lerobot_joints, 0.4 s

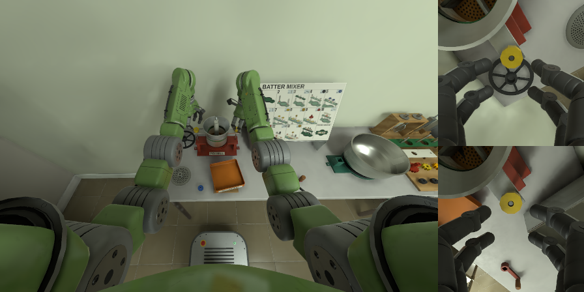R joints -8 33 44 31 126 140 169, 643 -117 225, 0 0 -100, 82 -57 0, 43, tips 18 -30 146, 18 29 147, -18 29 147, -18 -29 147. L joints -6 39 37 32 128 138 99, 661 138 226, 0 0 -100, -82 57 0, 43, tips 19 30 147, 18 -29 147, -18 -29 146, -18 30 147. Torso joints 827. Base. Head 0 55. Camera 108 0 803, 57 0 -82, 0 -100 0
{"right_j1.pos": -8.1, "right_j2.pos": 33.5, "right_j3.pos": 44.3, "right_j4.pos": 31.4, "right_j5.pos": 125.8, "right_j6.pos": 140.4, "right_j7.pos": 168.6, "right_grip.pos": 34, "right_thumb_x.pos": 18.4, "right_thumb_y.pos": -29.7, "right_thumb_z.pos": 146.5, "right_index_x.pos": 18.4, "right_index_y.pos": 29.3, "right_index_z.pos": 146.8, "right_middle_x.pos": -18.4, "right_middle_y.pos": 29.3, "right_middle_z.pos": 146.7, "right_ring_x.pos": -18.4, "right_ring_y.pos": -29.2, "right_ring_z.pos": 146.8, "left_j1.pos": -5.9, "left_j2.pos": 39.2, "left_j3.pos": 37.5, "left_j4.pos": 31.6, "left_j5.pos": 127.6, "left_j6.pos": 138.0, "left_j7.pos": 98.5, "left_grip.pos": 34, "left_thumb_x.pos": 18.5, "left_thumb_y.pos": 29.8, "left_thumb_z.pos": 146.8, "left_index_x.pos": 18.4, "left_index_y.pos": -29.4, "left_index_z.pos": 146.7, "left_middle_x.pos": -18.4, "left_middle_y.pos": -29.4, "left_middle_z.pos": 146.5, "left_ring_x.pos": -18.4, "left_ring_y.pos": 29.5, "left_ring_z.pos": 146.7, "t1.pos": 826.5, "forward.pos": 0.0, "left.pos": 0.0, "turn_left.pos": 0.0, "pan.pos": -0.3, "tilt.pos": 54.7}

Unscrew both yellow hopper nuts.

{"right_j1.pos": -8.0, "right_j2.pos": 33.4, "right_j3.pos": 39.6, "right_j4.pos": 33.5, "right_j5.pos": 129.5, "right_j6.pos": 135.4, "right_j7.pos": 168.4, "right_grip.pos": 34, "right_thumb_x.pos": 18.4, "right_thumb_y.pos": -30.2, "right_thumb_z.pos": 146.4, "right_index_x.pos": 18.4, "right_index_y.pos": 29.5, "right_index_z.pos": 146.7, "right_middle_x.pos": -18.4, "right_middle_y.pos": 29.5, "right_middle_z.pos": 146.7, "right_ring_x.pos": -18.4, "right_ring_y.pos": -29.3, "right_ring_z.pos": 146.8, "left_j1.pos": -5.8, "left_j2.pos": 38.4, "left_j3.pos": 32.9, "left_j4.pos": 34.7, "left_j5.pos": 130.2, "left_j6.pos": 134.2, "left_j7.pos": 104.8, "left_grip.pos": 34, "left_thumb_x.pos": 18.5, "left_thumb_y.pos": 30.1, "left_thumb_z.pos": 147.0, "left_index_x.pos": 18.4, "left_index_y.pos": -30.1, "left_index_z.pos": 146.5, "left_middle_x.pos": -18.4, "left_middle_y.pos": -29.7, "left_middle_z.pos": 146.6, "left_ring_x.pos": -18.4, "left_ring_y.pos": 29.3, "left_ring_z.pos": 146.5, "t1.pos": 826.6, "forward.pos": 0.0, "left.pos": -0.1, "turn_left.pos": 0.0, "pan.pos": -0.2, "tilt.pos": 54.7}
